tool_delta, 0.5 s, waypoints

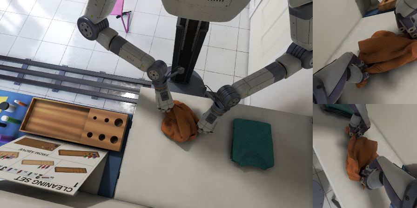R 38 873 268, 0 100 0, 32 0 -95, 0, tips 15 34 124, 22 48 125, 5 48 126, -12 47 122, -28 49 109. L 197 875 170, 0 100 -1, 59 1 81, 0, tips 16 -37 125, 22 -51 126, 6 -51 126, -12 -47 122, -27 -49 109. Base. Camera 893, -2 95 30, 100 2 0

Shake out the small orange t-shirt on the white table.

R479526424494500501500t504536483i497480490m499488493r500500500l500500500 L490489421505500501500t504462480i496520490m499511494r500499500l500500500 B500500500
